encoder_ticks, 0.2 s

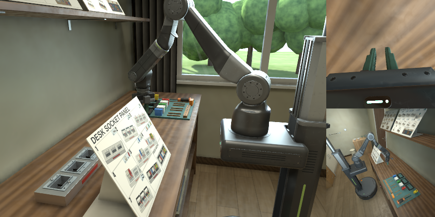R joints 13 53 82 1 44 -149, 564 -183 100, 0 1 -100, -70 -72 -1, 20. Torso joints 520. Base. Camera 213 969 541, 20 -93 -32, -98 -21 0
2198,2655,2985,2055,2549,347,20,520,0,0,2048

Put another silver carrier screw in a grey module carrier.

2278,2655,2992,2047,2544,346,20,520,0,0,2048
